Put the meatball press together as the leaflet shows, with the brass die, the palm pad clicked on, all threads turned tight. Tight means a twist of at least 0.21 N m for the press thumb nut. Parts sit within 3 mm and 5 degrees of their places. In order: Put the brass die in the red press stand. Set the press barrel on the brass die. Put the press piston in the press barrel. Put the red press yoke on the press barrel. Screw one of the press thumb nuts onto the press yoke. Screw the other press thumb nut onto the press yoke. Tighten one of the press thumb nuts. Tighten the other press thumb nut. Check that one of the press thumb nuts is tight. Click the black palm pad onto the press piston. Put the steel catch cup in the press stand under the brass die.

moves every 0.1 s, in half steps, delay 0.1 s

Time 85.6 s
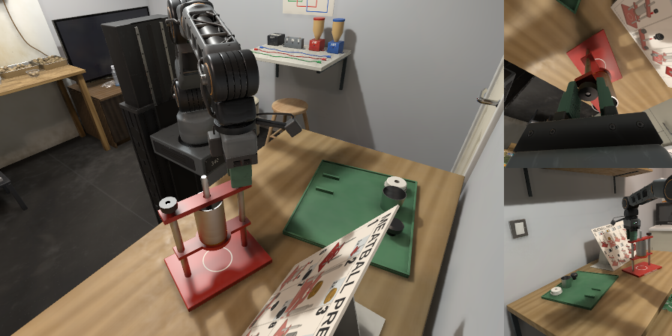C535 R491582363501600500515500401029e461523442

R500498498500608498500
R500498500500608498500
R500498500502600498510
R500498500502562498500
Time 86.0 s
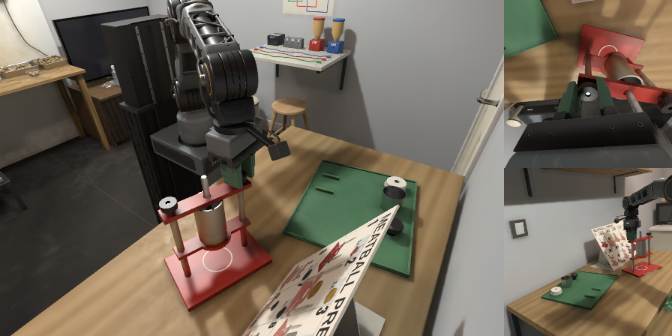C535 R491582363501600499436500423029e461523443

hold
R500498500500502500500
hold
hold
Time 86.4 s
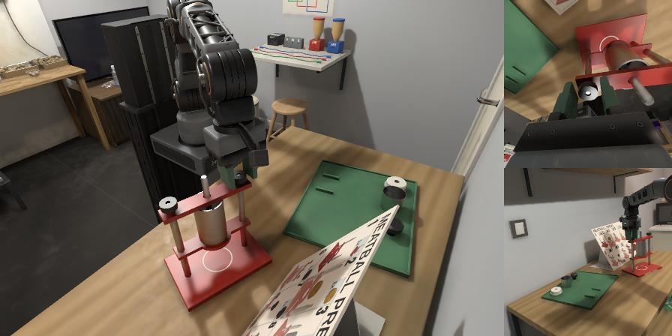C535 R491581363501600499418501443039e461523442

R500500500500492500500
R500500500500454500500
R500500500500414500500
R500500500500396500500
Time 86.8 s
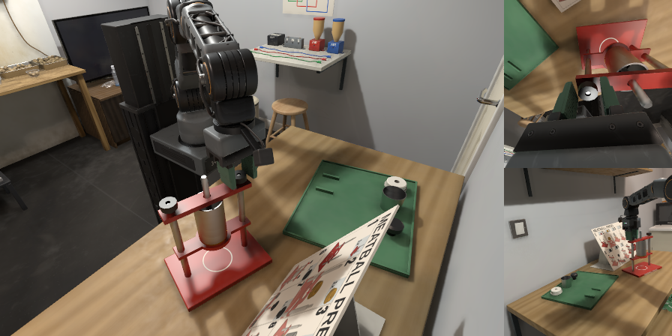C535 R491581363501600500427501431039e461523442

R500500500498392500500
R500500500498392500500
R500500500498394502500
R500500500500392502500
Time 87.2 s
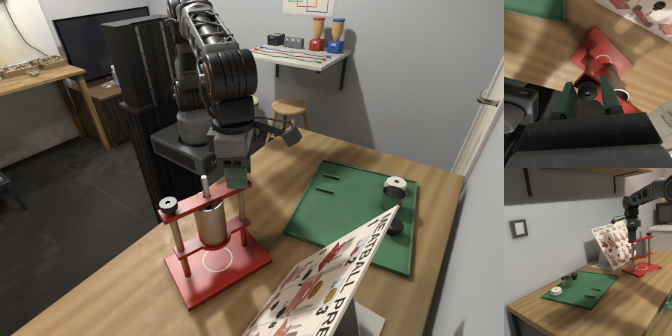C535 R491581363502600500500500400039e461523442

R500500500500392500500
R500500500500392500500
R500500500498392500500
R500500500498392500500
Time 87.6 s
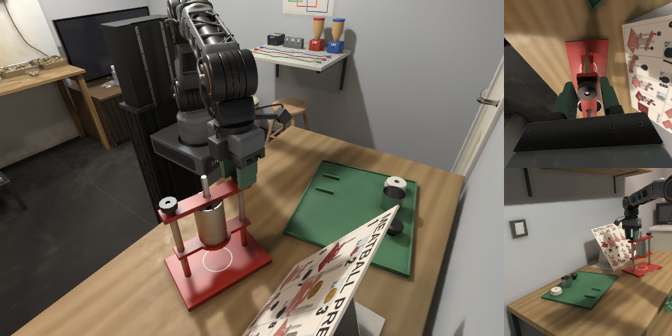C535 R491582363501600500573499432039e461523442

R500500500498392502500
R500500500500390502500
R500500500500390500500
R500500500500392500500
